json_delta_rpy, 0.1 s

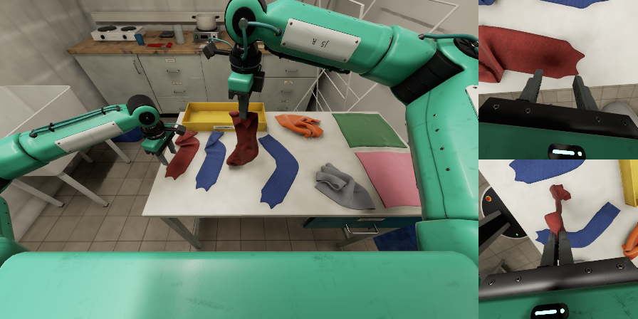R 516 -12 1148, 1 0 -100, 96 -28 1, 4. L 523 273 943, 1 0 -100, -97 26 -1, 50. Base. Head 0 52. Camera 131 1 1424, 62 0 -79, 0 -100 0

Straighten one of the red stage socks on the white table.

{"right": {"position": {"x": 12.9, "y": 0.2, "z": 10.0}, "rotation": {"roll": 0.0, "pitch": -0.1, "yaw": 1.7}, "grip": 0.01}}
